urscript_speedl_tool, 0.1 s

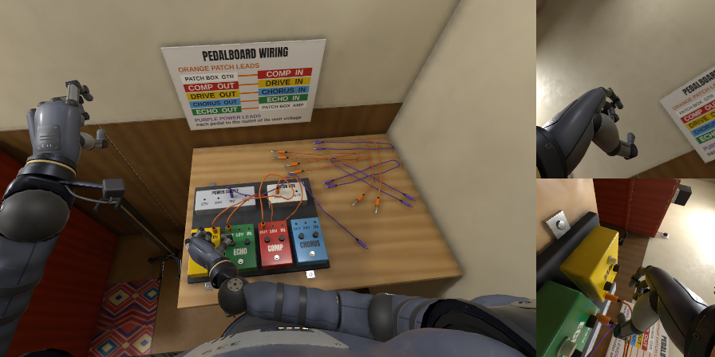R -161 647 258, 7 44 90, -100 -1 8, 36, tips 15 11 110, 15 81 110, 6 44 72, -10 40 63, -21 39 57. L -334 308 366, -9 51 86, 6 86 -50, 33, tips 16 -14 110, 15 -80 110, 6 -43 74, -10 -40 66, -21 -39 60. Base. Head -6 55. Camera 746, 0 82 57, 100 0 0

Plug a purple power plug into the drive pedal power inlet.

speedl(in_tool([-0.075, 0.000, -0.075, 0.00, 0.65, -0.01]), a=5) # right
rq_move(164) # right
set_thumb([0.001, 0.010, 0.001]) # right
set_index([0.000, 0.000, 0.000]) # right
set_middle([0.000, 0.000, 0.000]) # right
set_ring([0.000, 0.000, 0.000]) # right
set_little([0.000, 0.000, 0.000]) # right
speedl(in_tool([0.000, 0.000, 0.000, 0.00, 0.00, 0.00]), a=5) # left
rq_move(167) # left
set_thumb([0.000, 0.000, 0.000]) # left
set_index([0.000, 0.000, 0.000]) # left
set_middle([0.000, 0.000, 0.000]) # left
set_ring([0.000, 0.000, 0.000]) # left
set_little([0.000, 0.000, 0.000]) # left
set_base([0.000, 0.000, 0.00])
set_head([0.00, 0.00])
